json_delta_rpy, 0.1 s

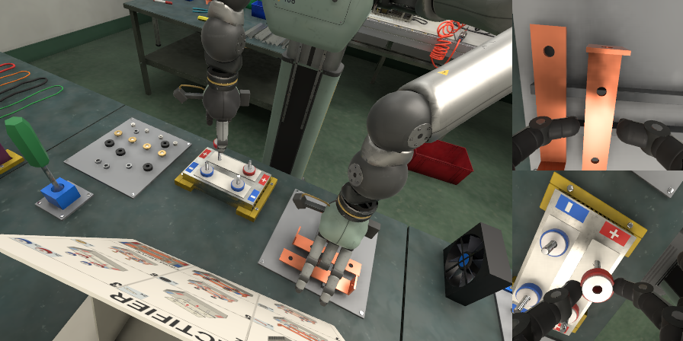R 482 -46 106, -1 0 -100, -82 -57 1, 26, tips 0 -23 145, 23 78 145, 0 21 146, -23 83 143. L 584 268 36, 0 -1 -100, -100 -1 0, 30, tips 0 25 129, 23 -102 129, 0 -22 131, -23 -103 129. Base. Camera 903 200 517, -66 -23 -72, -44 89 12

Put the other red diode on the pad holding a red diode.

{"right": {"position": {"x": 0.0, "y": -0.1, "z": -1.5}, "grip": 0.09}, "left": {"grip": 0.24}}
